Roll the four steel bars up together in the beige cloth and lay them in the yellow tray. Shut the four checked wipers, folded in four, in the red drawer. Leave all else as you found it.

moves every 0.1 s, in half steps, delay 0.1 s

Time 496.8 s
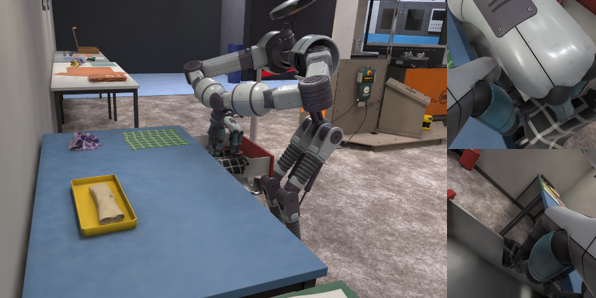C520 R520659673494596472535476410000t518549652i526566654m506567655e463586811 L499658664502590456533458416000t522451652i527431654m505434653e588571597

L499502498
hold
hold
hold
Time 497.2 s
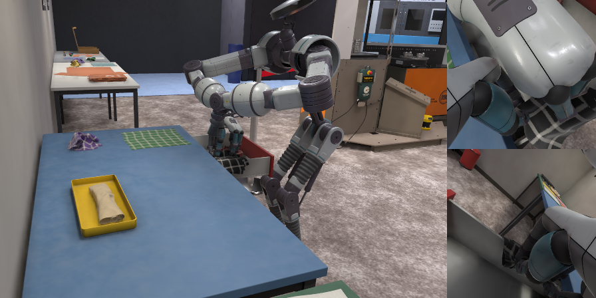C520 R519659673494596472535476410000t518549652i526566654m506567655e463586811 L499658664502590456533458416000t522451652i527431654m505434653e588571597

hold
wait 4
R497508508 L497508508
R495516518 L492514517
R492518521e502504523 L491518522497500499500
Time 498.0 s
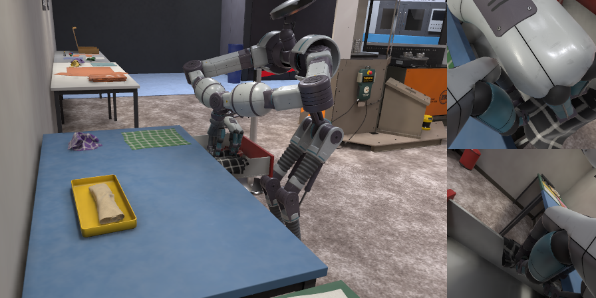C520 R519660674494596472535476410000t518549652i526566654m506567655e463587813 L499659665502590456533458416000t522451652i527431654m505434653e586573598

R492518521e504504522 L491518522
R492518521499502498500e504506522 L492518520497500499500
R494518520e503508525 L493518519
R493518519 L493518519
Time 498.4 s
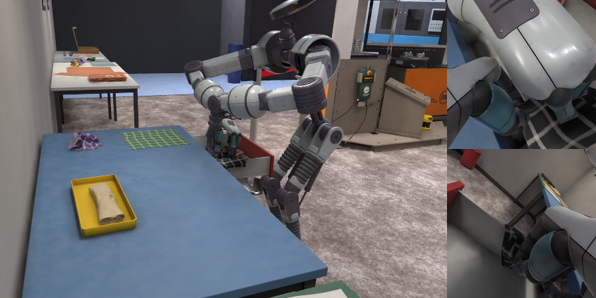C520 R517664679494596472535475409000t518549652i526566654m506567655e464588818 L497663670503589454532456416000t522451652i527431654m505434653e581575600

R492518520498500501500 L492518520498500501500
R492518521 L492518521
R494516520 L492516520497500499500
R493516519 L493514519
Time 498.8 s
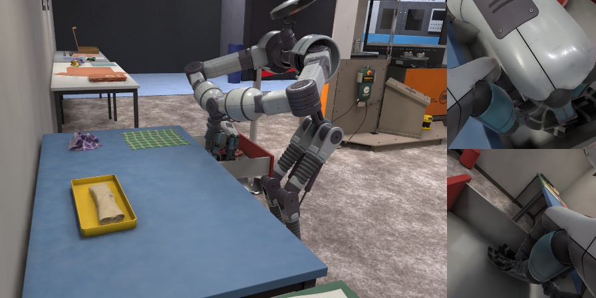C520 R516668683494595471535474410000t518549652i526566654m506567655e465590823 L495668674504588453533455417000t522451652i527431654m505434653e576578602

R493516519 L493514519
R493514519 L492514517
R495512518499500498500 L492514517
R493512519 L494514516498500501500
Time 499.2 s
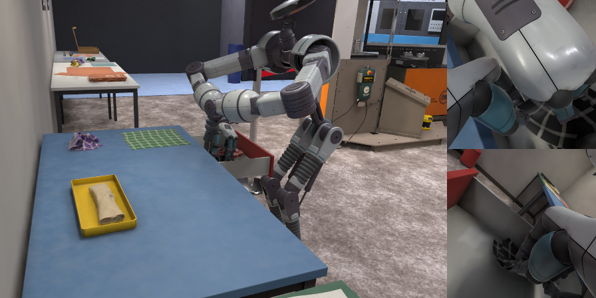C520 R514671687495595470535474410000t518549652i526566654m506567655e466591827 L493671678504588453532454417000t522451652i527431654m505434653e572580604

R492514517 L494514516
R494514516 L493514519
R495512518 L493512519
R493512519498500501500 L492510517499502498500
